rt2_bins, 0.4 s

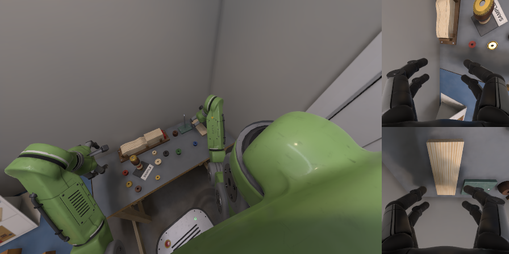R 518 -421 66, 46 -8 -89, 8 100 -5, 71, tips 19 -44 146, 18 43 146, -18 44 146, -18 -44 146. L 505 129 198, 52 -7 -85, -85 6 -52, 70, tips 18 43 146, 18 -43 147, -18 -43 146, -18 43 147. Base. Camera 94 -45 677, 52 -38 -77, -59 -81 0

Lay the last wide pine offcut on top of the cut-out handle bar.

0 128 128 128 128 128 128 110 128 128 128 128 128 128 128 128 128 128 128 128 126 136 124 128 128 128 114 128 128 128 128 128 128 128 128 128 128 128 128 128 128 128
